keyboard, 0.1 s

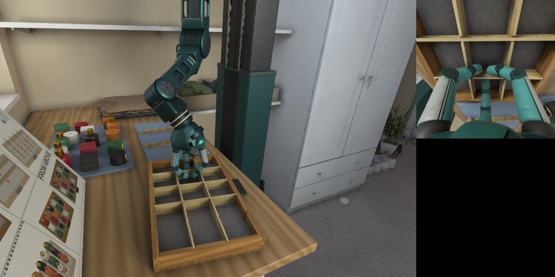R -47 390 598, 2 100 4, -96 1 28, 17, tips 0 -17 152, 10 6 149, -19 11 152. Base. Camera 1179, 1 42 91, 100 -3 0

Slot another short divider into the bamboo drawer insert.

> r2 z9 index 1 2 1 middle 1 -1 1
